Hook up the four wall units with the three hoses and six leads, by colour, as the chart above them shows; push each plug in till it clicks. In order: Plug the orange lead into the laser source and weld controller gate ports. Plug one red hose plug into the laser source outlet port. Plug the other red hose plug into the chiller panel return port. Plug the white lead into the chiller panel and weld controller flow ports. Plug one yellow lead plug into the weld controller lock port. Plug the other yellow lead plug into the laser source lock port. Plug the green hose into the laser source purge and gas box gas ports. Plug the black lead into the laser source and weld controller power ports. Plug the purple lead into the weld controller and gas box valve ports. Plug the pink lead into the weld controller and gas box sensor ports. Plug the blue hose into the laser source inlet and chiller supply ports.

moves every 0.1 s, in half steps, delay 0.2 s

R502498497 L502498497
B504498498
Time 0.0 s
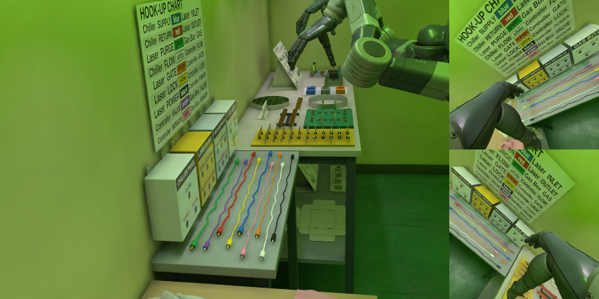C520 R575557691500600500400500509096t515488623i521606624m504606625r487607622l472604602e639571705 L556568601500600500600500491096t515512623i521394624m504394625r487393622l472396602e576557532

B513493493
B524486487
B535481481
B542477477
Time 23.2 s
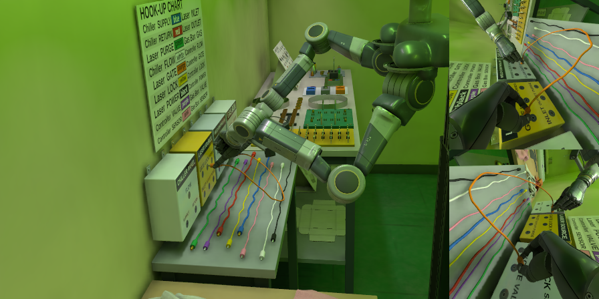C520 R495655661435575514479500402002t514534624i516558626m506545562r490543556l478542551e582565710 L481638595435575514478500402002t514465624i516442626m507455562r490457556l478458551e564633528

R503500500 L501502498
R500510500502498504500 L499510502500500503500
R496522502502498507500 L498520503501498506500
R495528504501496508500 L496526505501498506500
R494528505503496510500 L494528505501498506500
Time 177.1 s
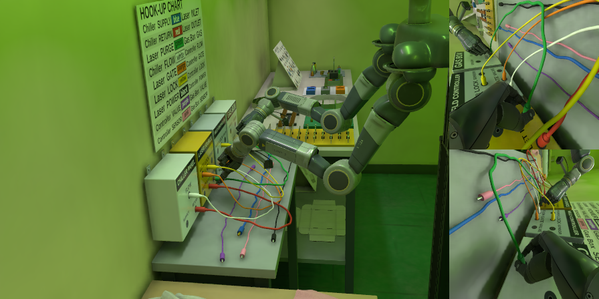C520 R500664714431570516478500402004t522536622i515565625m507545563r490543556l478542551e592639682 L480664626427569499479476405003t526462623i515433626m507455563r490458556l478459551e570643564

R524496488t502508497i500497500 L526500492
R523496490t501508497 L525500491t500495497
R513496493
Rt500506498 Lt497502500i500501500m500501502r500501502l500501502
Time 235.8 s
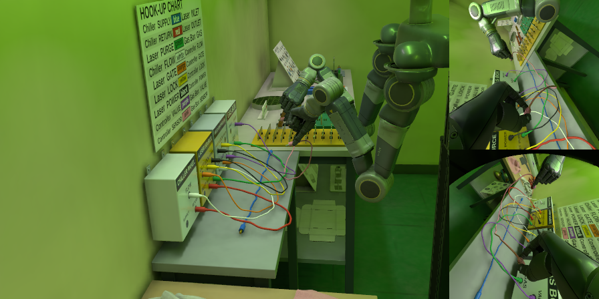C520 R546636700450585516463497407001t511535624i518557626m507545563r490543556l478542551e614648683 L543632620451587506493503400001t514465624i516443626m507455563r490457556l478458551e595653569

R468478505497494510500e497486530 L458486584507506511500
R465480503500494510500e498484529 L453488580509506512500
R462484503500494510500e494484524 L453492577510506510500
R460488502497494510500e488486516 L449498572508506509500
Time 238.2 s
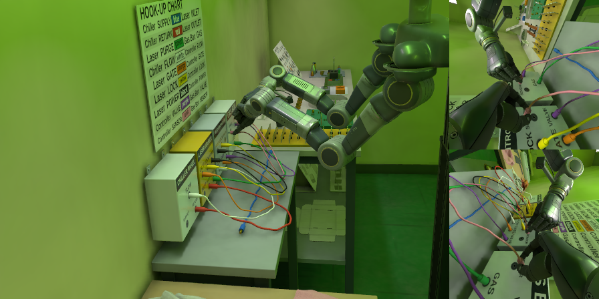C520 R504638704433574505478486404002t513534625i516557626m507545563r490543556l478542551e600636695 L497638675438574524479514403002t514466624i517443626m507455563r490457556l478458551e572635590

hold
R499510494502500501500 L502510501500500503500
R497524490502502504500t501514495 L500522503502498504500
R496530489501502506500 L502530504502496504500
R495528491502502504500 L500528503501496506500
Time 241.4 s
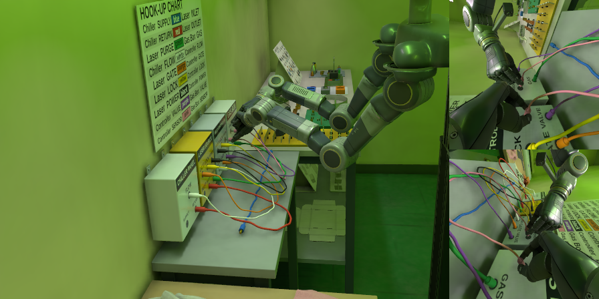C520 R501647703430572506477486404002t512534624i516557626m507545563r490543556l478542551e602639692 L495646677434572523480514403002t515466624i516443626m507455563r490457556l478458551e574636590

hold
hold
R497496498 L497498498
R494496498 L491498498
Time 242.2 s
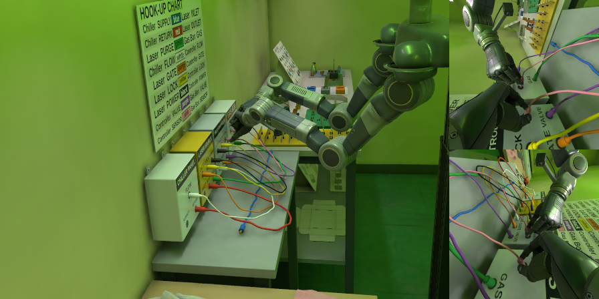C520 R500646703430572506477486404002t512534624i516557626m507545563r490543556l478542551e601638692 L494646677434572523480514403002t515466625i516442626m507455563r490457556l478458551e573635590

Rt503518494i503484494 Lt501482494i503518493
Rt503520493i503482492 Lt501480493i503520492
Rt503522492i503480491 Lt501478492i503521491
Rt504524491i504478490 Lt502477491i503522490
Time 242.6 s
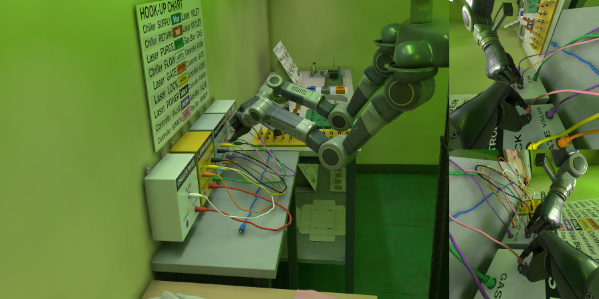C520 R500646703430572506477486404001t512534624i517557626m507545563r490543556l478542551e600638693 L494646677434572523480514403001t515465625i517443626m507455563r490457556l478458551e572635590

R498500499i503479491
Rt504523491
hold
hold
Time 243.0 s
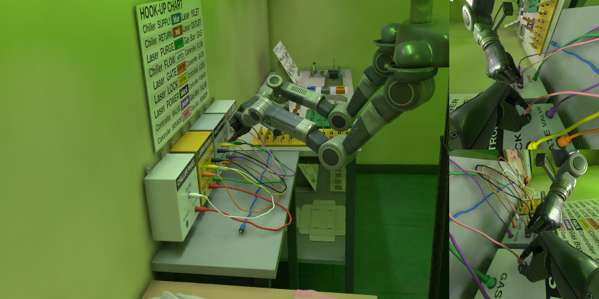C520 R500646703430572506477486404001t511535624i516556626m507545563r490543556l478542551e600638693 L493646677434572523480514403001t514465624i517443626m507455563r490457556l478458551e572635590

R496498495502506501500
R496498492502510501500
R496500492500512500500
R496500492499510502500
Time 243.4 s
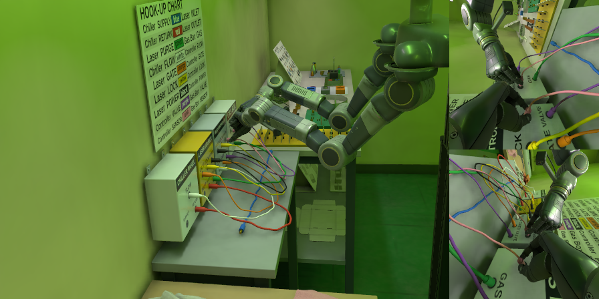C520 R500646703430571509474486404001t511535624i516556626m507545563r490543556l478542551e601639692 L493646677434572523480514403001t514465624i517443626m507455563r490457556l478458551e572635590

R496498495500506503500
hold
hold
R498500496
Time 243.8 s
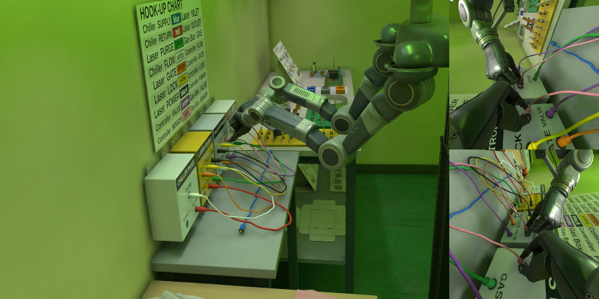C520 R499646702431571513468486406001t511535624i516556626m507545563r490543556l478542551e602641690 L493646677434572523480514403001t514465624i517443626m507455563r490457556l478458551e572635590

hold
hold
hold
R494498498t506527489i505474488 L492498497t503473488i504526488
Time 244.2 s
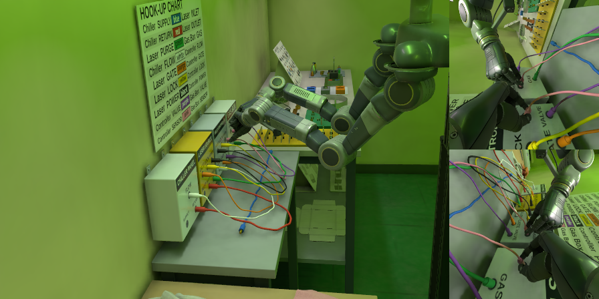C520 R499647702431571513468486406001t511535624i516556626m507545563r490543556l478542551e602641690 L493646677434572523480514403001t514465624i517443626m507455563r490457556l478458551e572635590

R490500500t508536482i507466481 L487498497t505464482i506535481
R486500502500500500500t508537481i508465480 L482498497t506463481i507536480
R483500502t507538481 L480498497i506536479
R482502504t507537481i507465479 L477500497t505464481i507537479
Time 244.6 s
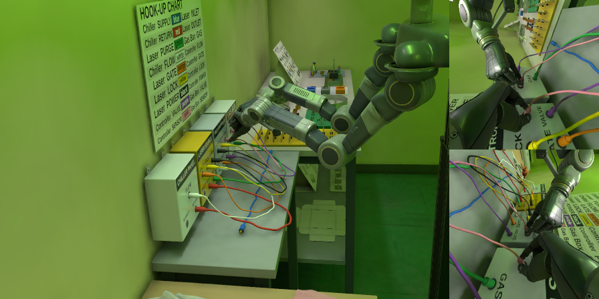C520 R499647702431571513468486406000t512535624i517556626m507545563r490543556l478542551e602640690 L493646677435572523480514403000t514464624i517443626m507455563r490457556l478458551e572634590

R481504505 L474504495
R478504506 L469504494
R475504506 L466504494
R478504506 L471504492
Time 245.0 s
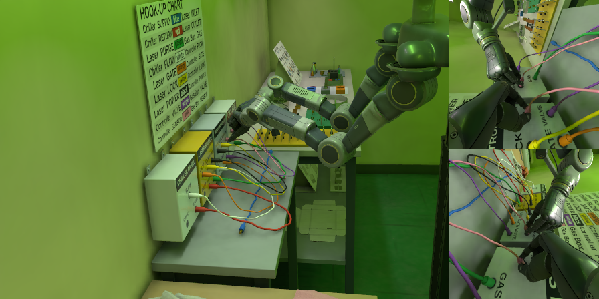C520 R498647703431571512469486406000t511536624i517556626m507545563r490543556l478542551e601639691 L492646677435572524480514403000t515464624i516442626m507455563r490457556l478458551e571633591

R477506507 L468504493t505465482i508538478
R474506508 L464506495
R473506509 L462506493
R473508509
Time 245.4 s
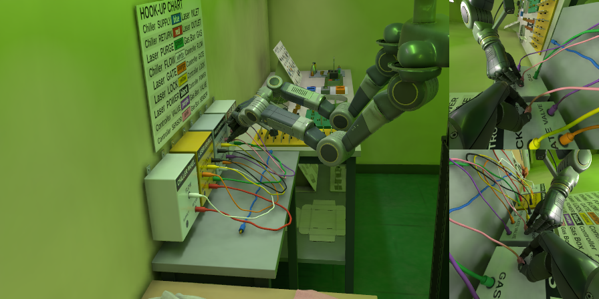C520 R497646703431571512469486406000t512536624i517556626m507545563r490543556l478542551e599638691 L491646677435572524479514403000t518463624i516442626m507455563r490457556l478458551e570632591

hold
Lt501477488i506529483
Lt500482492i505525487m500500501r500500501
Lt497501501i501505498m500501511r500503510l501502508
R481506505 L486514495m500501509r500503508l501502507
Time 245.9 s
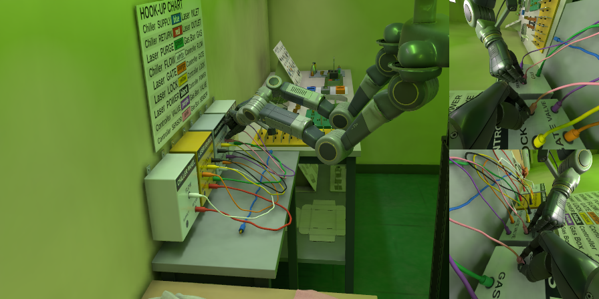C520 R497646703431571512469486406000t513536624i517556626m507545563r490543556l478542551e599638691 L489644677434571525479515403000t518455621i517448625m507455563r490457556l478458551e568631591

R486506502t505528488i505471486 L494508495i501504498m500500503r500501503l500501503
R493504499t501510497i501490496 L502498497498498499500t498502500i500501499m500500502r500500501l500500502
R498502496t500499500i500501500 L508492496t498509501i499493500r500500502
R498502496t500498500i500502500 L507492498t498514502i498488501m500500502r500500502
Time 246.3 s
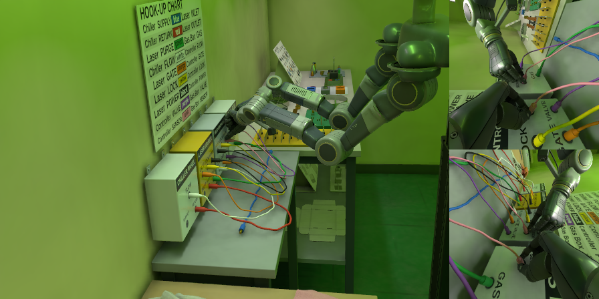C520 R497646703431571512469486406000t513535624i517556626m507545563r490543556l478542551e599638691 L489644677434571524480515403000t517458623i516446625m507456571r490460563l479460557e569631591

R501500496t501498500i500504500 L507492498t499512501i499488501m500500502r500500502l500500501
R516484492t501497500i500504500 L519482492l500500501
R535470491500502500500t502497500i500505500m500499503r500499502l500499502 L534470486500498500500t500502500i500498500
R553468490501512498500t502497500i499505500m500500504r500499504l500499503 L548468471500490500500e531524496
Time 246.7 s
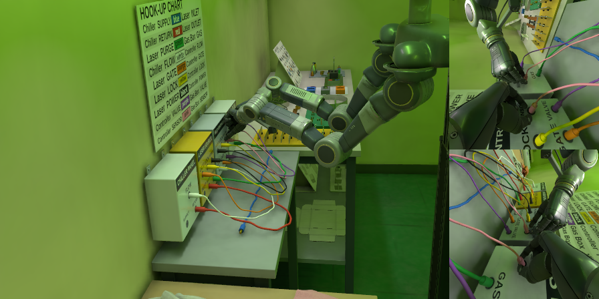C520 R496647703431571513468486406005t512531624i517559626m507545563r490543556l478542551e600639690 L489643676434572523481514403008t515470624i515437625m507456573r490460565l479460559e570632591

R566472490501524498500t502499500m500497506r500497505l501497504 L556474457499480502500t500499500i500501500
R566480493501530498500m500499507r500499506l501499505 L553482448497472500500
R558490500501532498500i499500500m500500504r500500504 L545488439498466499500
R545496507501534498500m500501504r500500504l500500503 L530494429498464499500
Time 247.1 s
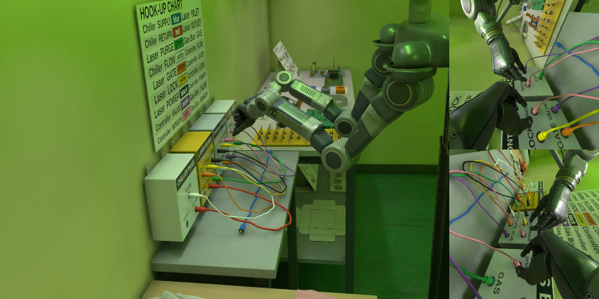C520 R507641702433571519460487410011t514528624i516564626m507544567r490541560l478540554e607644687 L499637671432571518488514402011t515472624i515435625m507456574r490460566l478461559e577638589

R536496513501534498500r500500502 L518496421498466499500
R531496516501534498500r500500502l500500502 L509496413498466499500
R528496519501534498500m500501502r500500501 L503498411496464499500
R527496521502534497500 L500498409496464499500
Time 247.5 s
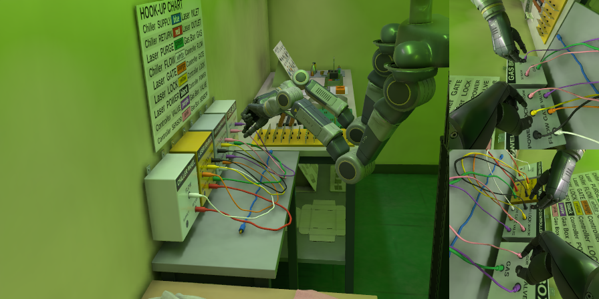C520 R518639704441572536438488423010t515529624i515565626m507543572r490540565l478539558e615650680 L506635655430572500513513402010t515471624i515435625m507456574r490460566l478461559e585645584

R524498521502536497500 L497498406498466499500
R521498522503536500500 L494500404498466499500
R520498523503534500500 L492500403496466499500
R519498525501534498500 L491498404496466499500
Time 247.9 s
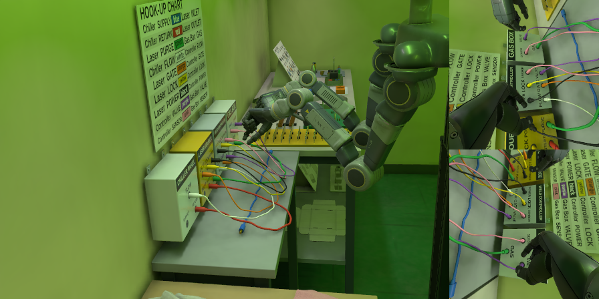C520 R524639710454572551419489442010t515529624i515565626m507544574r490540566l478539559e619652675 L506635635434572481538511408010t515471624i515435625m507456574r490460566l478461559e590649579

R519504525501534498500 L489500406498468499500
R518506526501534498500 L488502407498468499500
R516510525501534498500 L490504409497468500500
R514516524502534497500 L489506410497466500500e508504496
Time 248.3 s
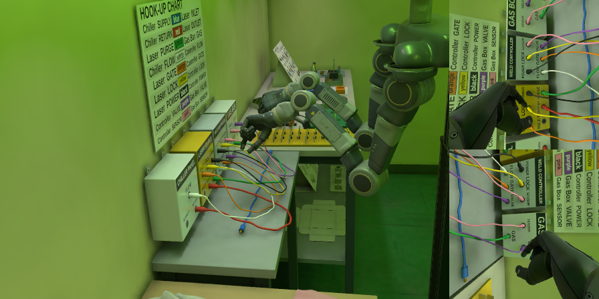C520 R528639716470572562407491465010t515529624i515565626m507544574r490540566l478539559e620653672 L504635613441572464560509421010t515471624i515435625m507456574r490460566l478461559e592651575

R514524521502534497500 L488508415497466500500
R511536519503534500500 L490514419498468499500
R507548518503534500500 L488522420497468498500
R501560511501528498500 L487532432496466499500
